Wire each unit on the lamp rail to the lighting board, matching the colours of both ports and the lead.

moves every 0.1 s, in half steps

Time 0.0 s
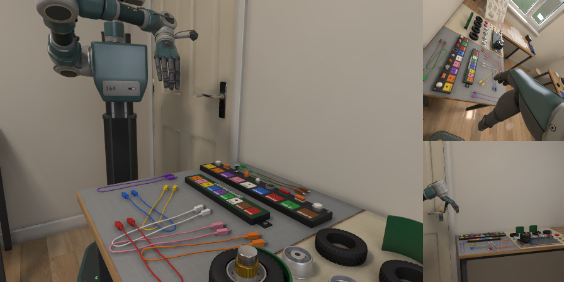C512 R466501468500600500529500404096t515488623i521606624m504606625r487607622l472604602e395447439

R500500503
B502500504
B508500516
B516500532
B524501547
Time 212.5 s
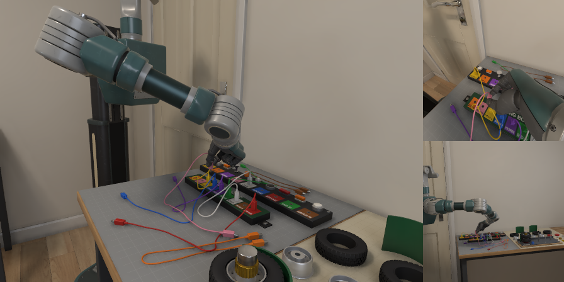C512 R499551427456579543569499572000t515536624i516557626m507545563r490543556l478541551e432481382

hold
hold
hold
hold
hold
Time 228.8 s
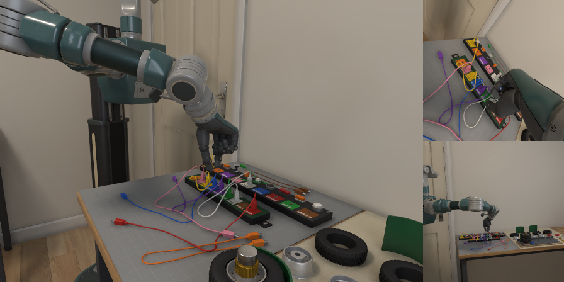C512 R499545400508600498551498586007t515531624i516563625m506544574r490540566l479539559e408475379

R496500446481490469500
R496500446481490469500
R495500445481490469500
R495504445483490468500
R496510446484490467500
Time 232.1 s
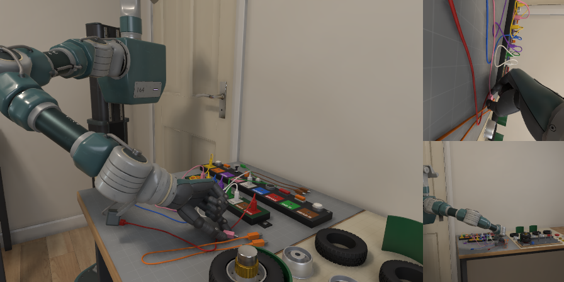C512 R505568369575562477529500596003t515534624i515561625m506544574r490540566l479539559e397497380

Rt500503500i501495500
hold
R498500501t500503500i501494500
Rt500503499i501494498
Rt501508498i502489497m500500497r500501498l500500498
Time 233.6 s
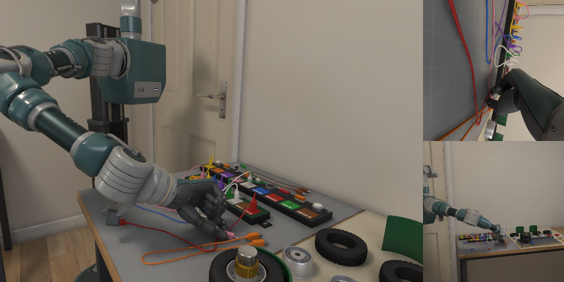C512 R505568369576562477529500596000t515536624i516557626m507544565r490541558l479541552e397497380

R498478501t502514496i503485494m500501499r499501499l500501499
R500454503t502518494i504481492m500501499
R501434504501492504500t502516495i503483494m500501499r500501499
R503430508502482510500t501510497i499489496r500501499
R505430511503474515500t502508497i497490496m500500499
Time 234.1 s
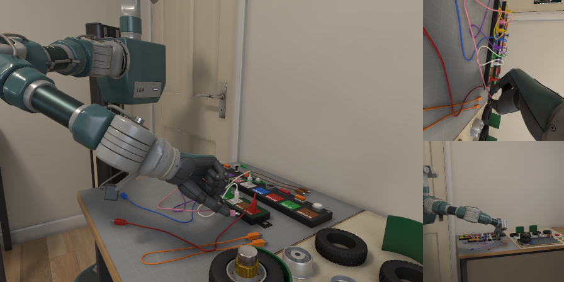C512 R505557369574564482523500597000t513537624i519556626m507545563r490542556l478542551e396491379

R506438515504470519500t503508498i499491497r500501499
R505450518502468520500t503510497i501490496
R507462524501468522500t503512496i502488496
R510478528499468520500t502514496i502486495
R511490529499468520500t502512496i502488496
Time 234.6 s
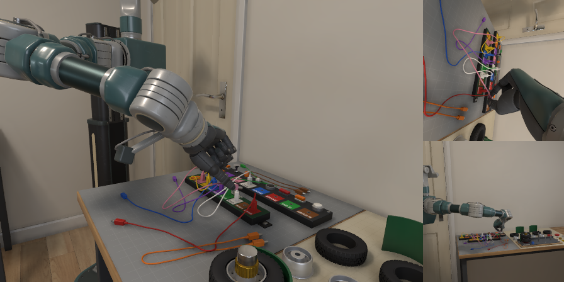C512 R507546375562578506491500600000t513536624i516556626m507545563r490543556l478542551e408486378

R511496529498470521500t502509498i502491497
R510496532497470520500t502509497
R510496532495468518500t501509497e569484511
R509496530494468519500e571484514
R510496532492468520500
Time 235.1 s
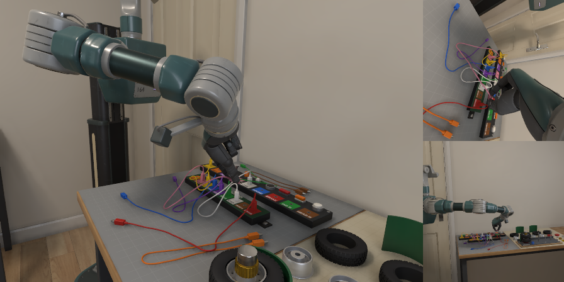C512 R509545383543589518462500593000t512536624i517556626m507545563r490543556l478542551e426482381

R510498535491468519500
R511498534490468517500
R510496532490468517500
R509498533490470517500
R510498535487470516500
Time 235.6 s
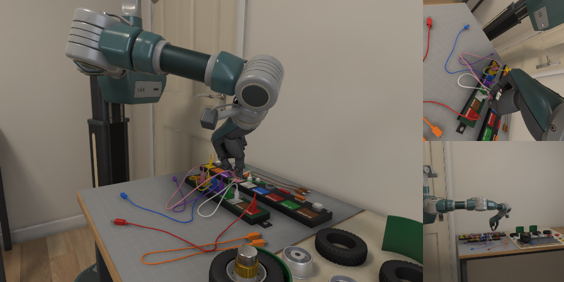C512 R511545391523595519437499578000t512536624i517556626m507545563r490543556l478542551e442480386

R510498535486468515500
R511496536486468515500
R508496536485468513500
R508498536485468513500t500509498m500500501
R508500536484468512500
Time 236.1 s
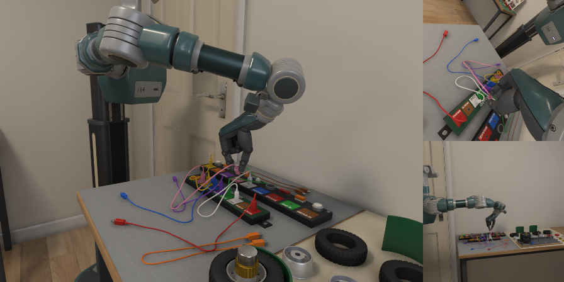C512 R513545400506599510417499555000t511536624i517556626m507545563r490543556l478542551e455477394

R509500538482470510500
R506498537482470510500
R506498537482468510500
R506498537481468508500
R508498539482468505500
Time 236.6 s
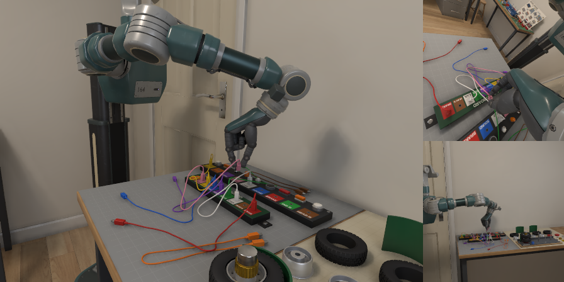C512 R515545408497600494404499529000t510536624i517556626m507545563r490543556l478542551e464474402

R506498537481468504500
R506500537481468504500
R506500537481470504500
R505500538480470502500e526484533
R504500537480468499500e522480531
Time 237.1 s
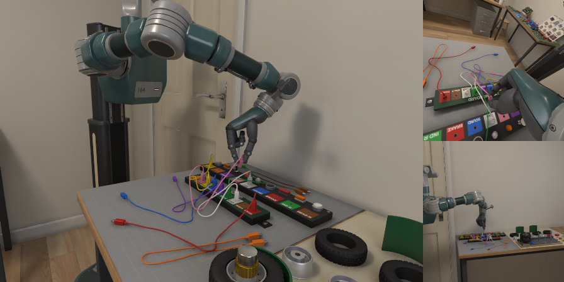C512 R517545417499597475400499500000t510536624i517556626m507545564r490543556l478542551e471470409

R504498537480468499500
R504500537482470498500
R504502537480470497500
R501502536480468497500
R501502536482468495500
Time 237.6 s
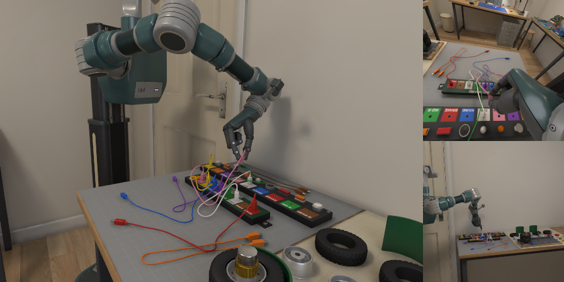C512 R518545425511591459404499470000t510536624i517556626m507545564r490543556l478542551e476466417

R500506532481468494500t503509497
R501510526481468491500
R501512522481470491500
R497510517484470492500
R496508512487474492500
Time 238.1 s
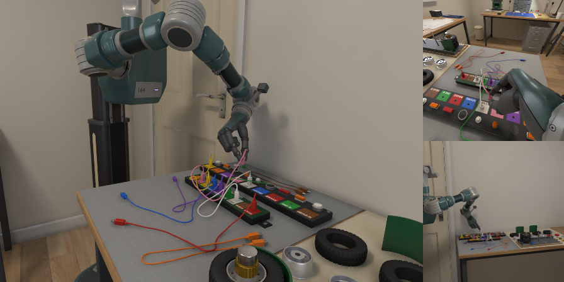C512 R519548430531582452417499444000t510536624i517556626m507545564r490543556l478542551e479464423

R496504505491482494500
R497502502495492496500
hold
hold
Rt503508498i501492497
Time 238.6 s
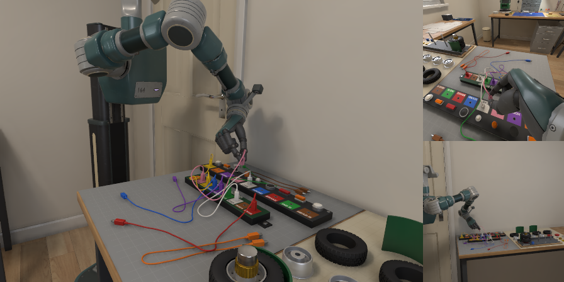C512 R519548430536579451420499440000t511536624i517556626m507545564r490543556l478542551e479463424

Rt503506498i500493497r500500501l500500501
Rt503506499i500494498m500499501r500499502l500499501
Rt503505499m500499502r500499502l501499502
Ri501495499m500499503r500499502l501499502
Rr500500502
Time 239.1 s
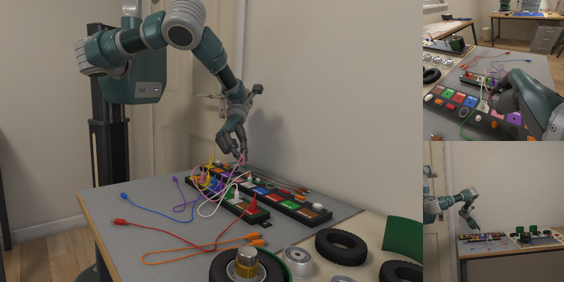C512 R519548430536579451420499440000t512536624i516556626m507544566r490541559l479541553e479463424

Ri501494498m500500502l500500501
Rl500500501
Rt501506498
Rt501508498i501493498
Rm500500499r500500499l500500499
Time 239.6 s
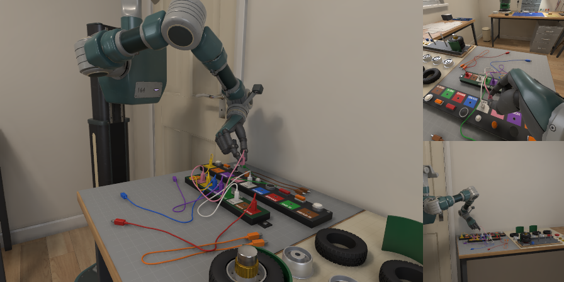C512 R519548430536579451420499440000t512536624i516556626m507544567r490542560l478541554e479463424

Ri501492497
Rm500500498
hold
hold
R498508511t501509497i501491497r499501499l500501499
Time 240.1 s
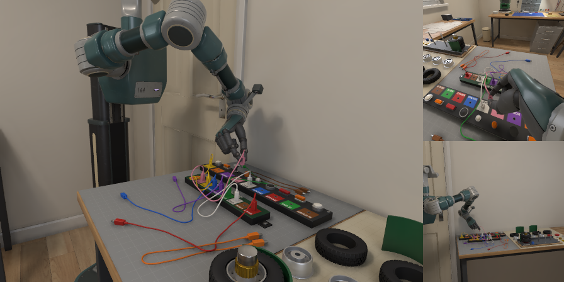C512 R519548431536579451420499440000t512536624i516556626m507544566r490542559l478541553e479463424

R495516521502500499500m500501499
R494522523r500501498
R493524522502500499500i502491497l501500499
R494528519503500498500e505532497
R495528513e501542487
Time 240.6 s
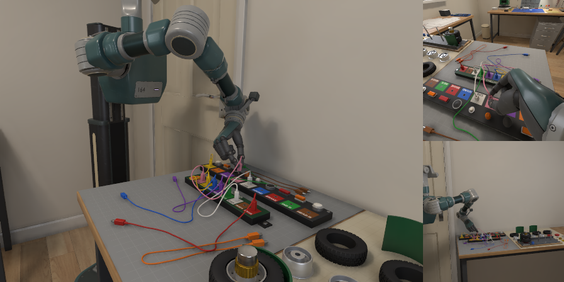C512 R518555436537580453420501440000t511536624i517556626m507545565r490543557l479541552e481468425

R497524507
R498518504
R498512504
R500510503
R501508502
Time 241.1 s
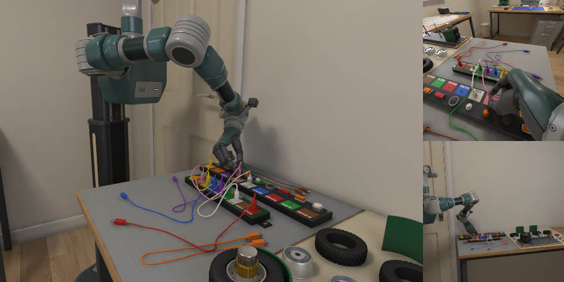C512 R518559436537580453420502440000t511536624i517556626m507545565r490543557l479541552e482474425

R500508503
R498508501t502510497i501490496m500500499
R498508501t502512497i501488496m500500498
Rt502514495i501487495l500500499
Rt502516495i502485495r499500499
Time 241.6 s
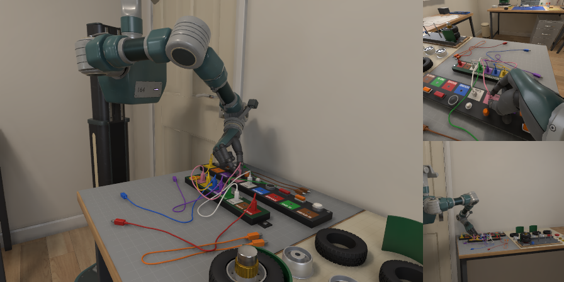C512 R518560437537580453420502440000t511536624i516555625m507545563r490543557l478541551e482474425

Rt503518494i503484494
Ri503483493
hold
R498506501
Rt504521492i503482492
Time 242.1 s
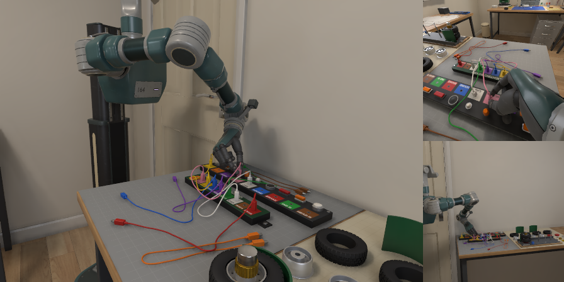C512 R518560437537580453420502440000t510536624i517554625m507545563r489543556l478541551e482474425

R497506500t504523491i503481491
R495504496
R495502496t505520492i496484492
R497506495t507519493
R498508497t508519493i497483492
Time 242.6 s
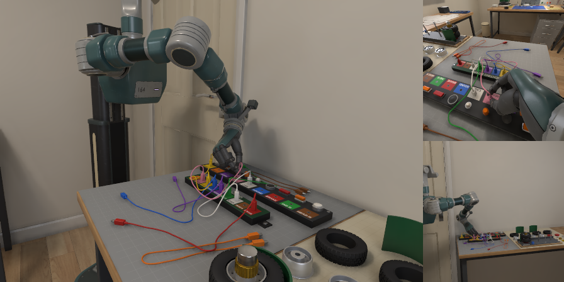C512 R518561437537580453420502440000t508540622i522553625m507545563r489543556l478541551e482475425

R498510497
R496510498t509519493
hold
R496506498t510519493i498482491
R498504497
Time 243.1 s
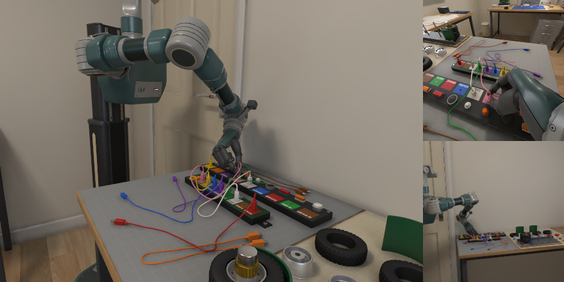C512 R517561437537580453420502440000t508540622i521553625m507545563r489543556l478541551e482475425

Rt512519493i499481491
R498504497
hold
hold
hold
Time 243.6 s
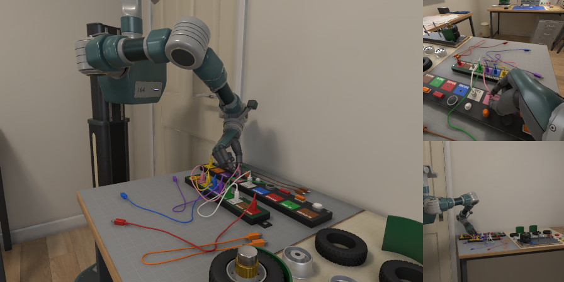C512 R517561436537580453420502440000t510537624i516554625m507545563r489543556l478541551e482475425

hold
R498502501t510521492i503482492
R500498500t509519493i503484493
R500498500t507518494i499485494
Rt506516495
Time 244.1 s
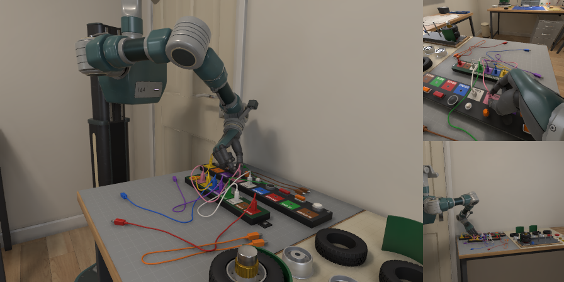C512 R517560436537580453420501440000t512537624i516556626m507545563r489543556l478541551e482475425

Rt508515495i501485494
R500502503i503486494
Rt507515495i502486495
Rt506513496i501488496
Rt506514495i502486495
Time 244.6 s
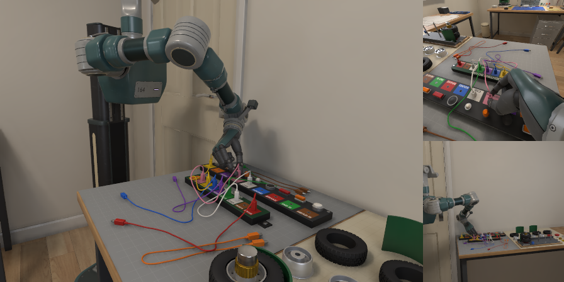C512 R517560436537580453420501440000t513537624i516556626m507545563r489543556l478541551e482475425

hold
R500504503t505517494i502483493
R502510506t506527488i504473486m500500501r500500501l500500501
R503518508t506533484i506468482e502528499
R505522507r500501500e500534497
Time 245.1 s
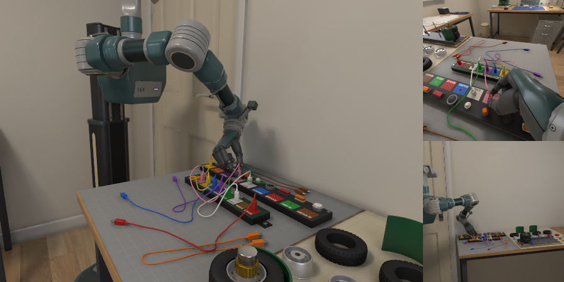C512 R517561437537580452420501440000t513537624i517554625m507545564r490543557l478541552e482476425

R506524501i506469483m500500499e499534496
R506522501i505469482l501500499e502524496
R504522502
R502522503
R501520504
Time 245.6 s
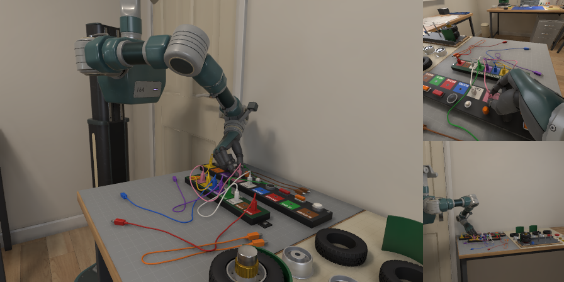C512 R518562437537579452420501440000t513538624i518555625m507545563r490543556l478541551e482479424

R499520506
R499520506
R498518504
R498516501
R502504499
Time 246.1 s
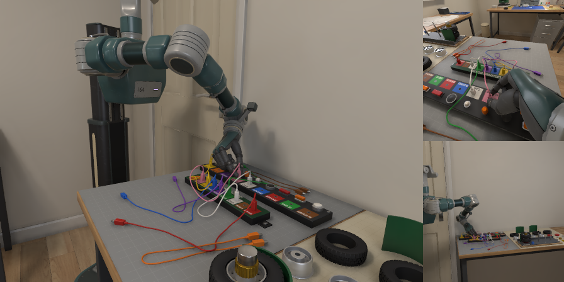C512 R517562437537579452420501440000t514537624i518555625m507545563r490543556l478541551e482480424

R500494497
R502494499
hold
Rt507525489i504474487r500500499l500501500
Rt506517494i502482492m500501499
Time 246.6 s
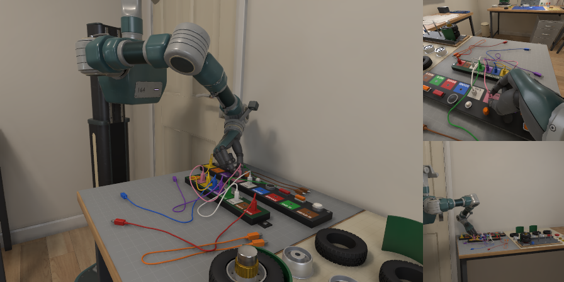C512 R518561437537580453420501440000t512538624i517555625m507545562r490543556l478542551e481478423

Rt504511497i501488496
Rt501504499i501495499m500499500
Rt500500499i501500500m500499501r500500501l500499500
Rt500499499i501500499
Rt500499500i500501499
Rt500498500i500501499
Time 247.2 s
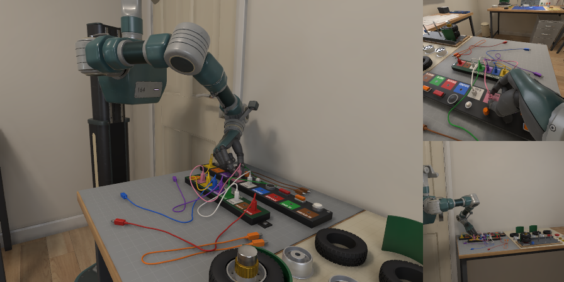C512 R518561437537580453420501440001t511535624i517558626m507545563r490543557l478541551e481478423

Rt500498500i500502500
Ri500502500
R498498501t501499500m500500501l501500501
R498494501t502500500m500498504r500498504
R498488501t503500501i499501500m500499507r500499504l501498505
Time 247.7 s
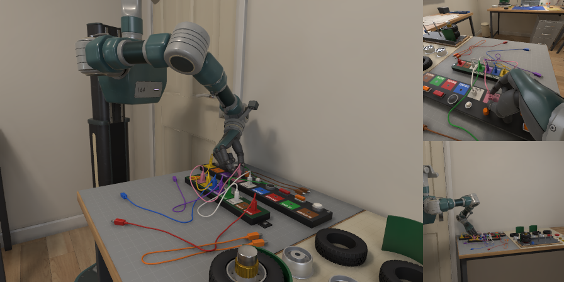C512 R518561437537580453420501440004t512533624i517560625m507544564r490543558l478541551e481478423

R498484501m500500504r500498506l500499503
R500482500m500500502r500500503l500499505
R500486500t501500500m499500502r500500502
R500490503r500500502l501499504
Rm500500502l501500502
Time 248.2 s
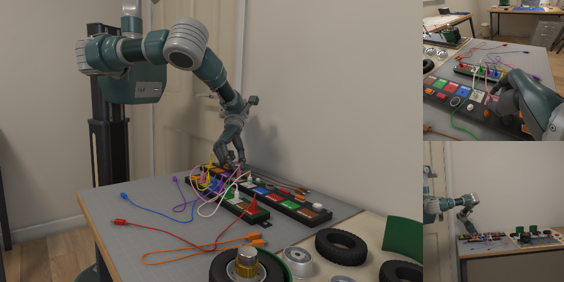C512 R518557436537580453420502440004t515533624i516561625m506543570r490541564l478539558e481475423

Rm500500502
Rm500500502r500499501l500500501
Rm500500502
Rm500500502r500499501
Rm500500502
Rt500503500i500498500
Rt500505500i500496500
Ri500495500
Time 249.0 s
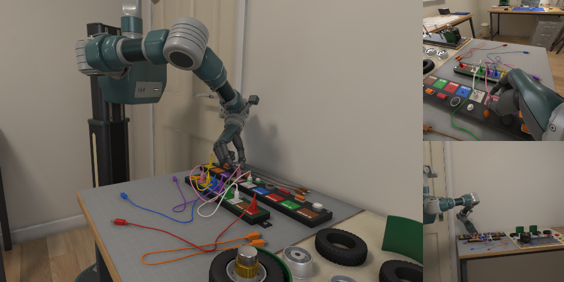C512 R518557436537580453420501440001t515535624i516559625m506543574r490540566l478539560e481475423

Rt500505500i500495500
Rt500504500i500495500
Rt500505500i501495500
Rt500503499
Rt501509497i502490497m500500498r500500498l501500498
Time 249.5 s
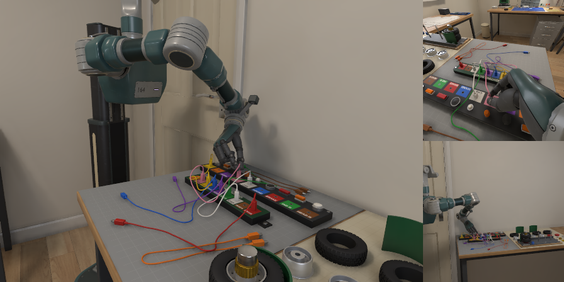C512 R518557436537580453420501440000t515539625i516555627m506543574r490540566l478539560e481475423

Rt501514496i502486495m500500497r500500497
R498504501m500500497r500500497l501500497
R498508501t501513496m500500497r500500497
R498514501m500500497r500500497l501500497
R498518504m500500497r500500497
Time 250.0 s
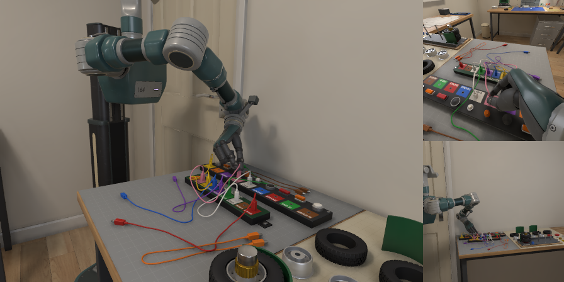C512 R518557436537580452420502440000t516540625i516554626m506543569r490540561l479539556e481476423

R498520504
R498520504m500500497r500501497l500500498
R499520506503500500500
Rm500500497r500501498l500501498
hold
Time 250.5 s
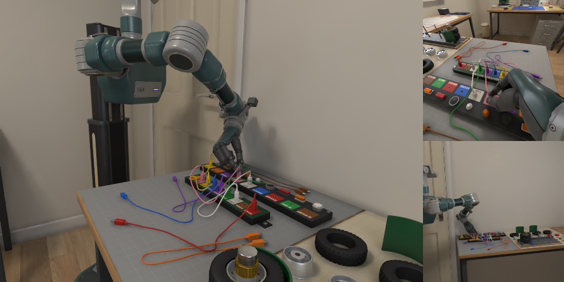C512 R518559437537579452420502440000t517540625i516553626m506543565r490541558l479539553e481477423

hold
R500506500m500501498r499501499l500501499
R500500497
R500498497
Rm500501500r500501499l500501499
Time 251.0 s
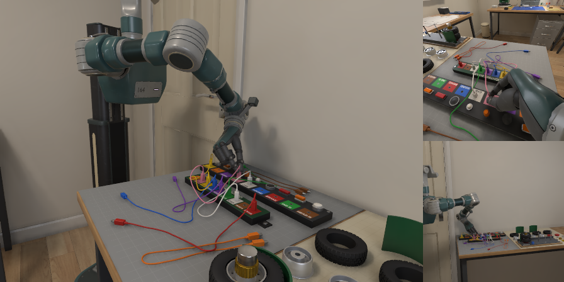C512 R518558436537580453420502440000t516540625i516554626m506544563r490542557l478541551e481476423

hold
hold
Rt500511496i502489496m500500501r500501500l500500501
Rt500503498i501497498m500499505r500499504l501499503
Rt499495499i499505499m500498508r500498508l501498507
Rt499492499i499508499m500499505r500499506l500498504
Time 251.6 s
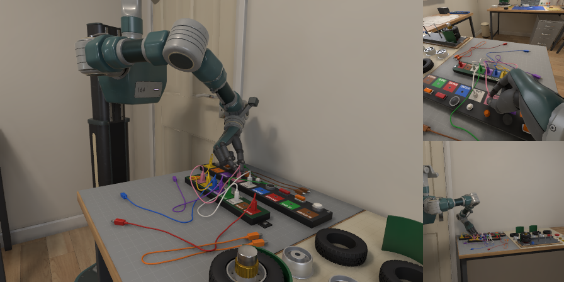C512 R518558436537580453420502440000t515537624i516556625m506543569r490541562l479540556e481476422

Rt499492500i499509500m500500502r500500503
Rt500495500i499505500m500500502r500500502l500500502
Rr500500502
Rm500500502r500500502
R500498503m500500502l501500501
R500496503m500500502r500499501
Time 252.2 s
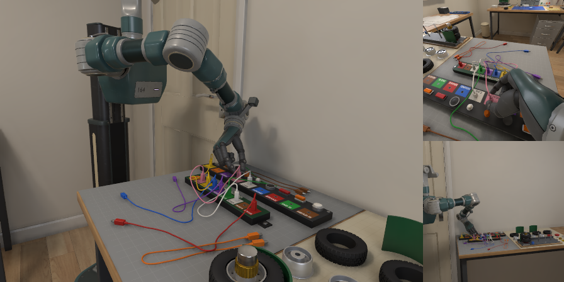C512 R518558436537580453420502440007t515531624i515563625m507543573r490541565l478539559e481476422

R494490509l501500501
R488484518t500501500
R483476524501500502500
R481470525503498505500
R482468523511498509500
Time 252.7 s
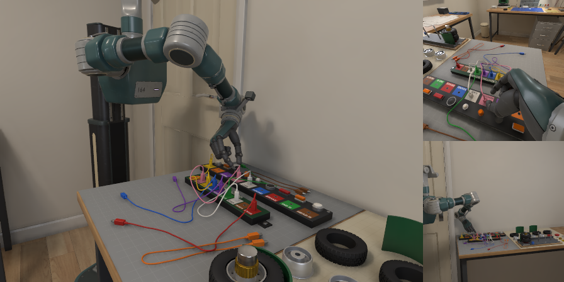C512 R515553440536581454420502440006t515532624i515563625m507543574r490540566l479539559e481473423

R482468515520498515500
R477468502527500520500
R471470486528500522500
R460476472528498522500
R447484464528498522500e446472440
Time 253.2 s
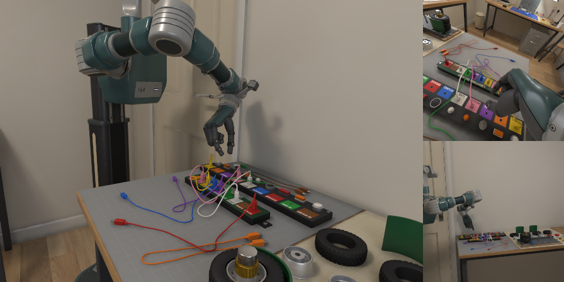C512 R507546440521595475421501439006t515532624i515563625m507543574r490540566l479539559e472468411

R436490457528498522500e439468440
R426494454529498524500e428480436
R421498450529498524500
R423498449526498523500
R423500449526498523500
